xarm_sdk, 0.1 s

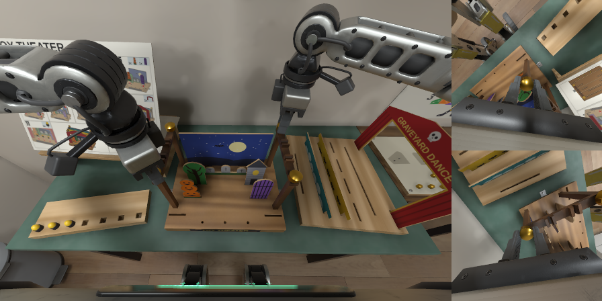R 438 -149 226, 0 0 -100, -97 24 0, 26. L 293 151 223, 0 0 -100, 79 61 0, 26. Base. Head 0 52. Camera 115 0 529, 61 0 -79, 0 -100 0
right.set_servo_cartesian([438.0, -148.9, 225.7, 179.9, -0.1, -103.7])
right.set_gripper_position(199)
left.set_servo_cartesian([292.6, 151.5, 223.2, -179.8, 0.1, 127.6])
left.set_gripper_position(199)
base.move(0.0, 0.0, 0.0)
head.move(0.1, 52.1)

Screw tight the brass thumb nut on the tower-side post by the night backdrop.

right.set_servo_cartesian([438.0, -148.8, 221.6, 179.9, -0.1, -85.8])
right.set_gripper_position(315)
left.set_servo_cartesian([292.9, 151.7, 222.2, -179.9, 0.1, 145.9])
left.set_gripper_position(315)
head.move(0.0, 52.0)
